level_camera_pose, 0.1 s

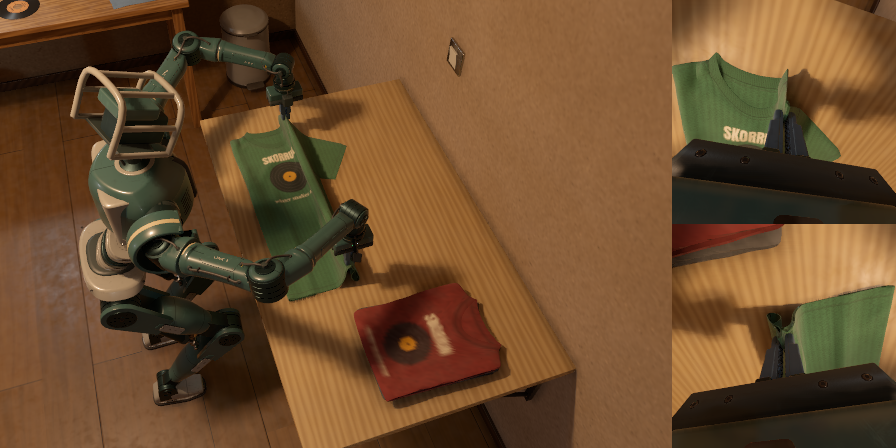R 84 1516 1045, -1 100 0, -94 0 -35, 5. L -123 1517 1627, 0 100 0, 94 0 34, 5. Base. Camera 2387, 2 79 61, 100 -3 0
R521879511499600500406500465005 L469879657500600500594500534005 B500500500

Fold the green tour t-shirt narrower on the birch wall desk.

R515874509499600500406499465007 L463874655499600500594501534007
